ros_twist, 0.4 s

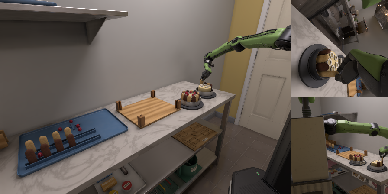R 214 -662 943, 56 -6 -82, 13 99 2, 0, tips 15 37 124, 16 57 125, 7 45 63, -10 43 56. Base. Camera 998 443 1323, -21 -89 -39, -97 24 -3

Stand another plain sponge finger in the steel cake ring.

twist: {linear: {x: -0.001, y: 0.000, z: -0.062}, angular: {x: 0.00, y: 0.00, z: 0.00}}
gripper: {position: 0.000}
thumb: {thumb_x: 0.000, thumb_y: 0.000, thumb_z: 0.000}
index: {index_x: 0.000, index_y: 0.000, index_z: 0.000}
middle: {middle_x: 0.000, middle_y: 0.000, middle_z: 0.000}
ring: {ring_x: 0.000, ring_y: 0.000, ring_z: 0.000}
cmd_vel: {linear: {x: 0.000, y: 0.000}, angular: {z: 0.000}}
